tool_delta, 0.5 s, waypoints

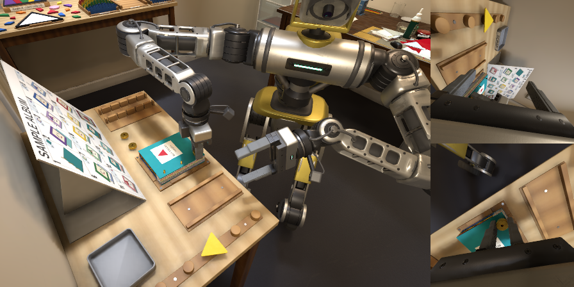R -33 527 503, 0 100 0, 35 0 -93, 23. L 84 443 376, -91 29 -29, -24 -95 -19, 110. Base. Camera 582, 3 70 71, 100 -4 0

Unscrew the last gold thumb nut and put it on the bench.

R500500500500500362477 L500500500 B500500500
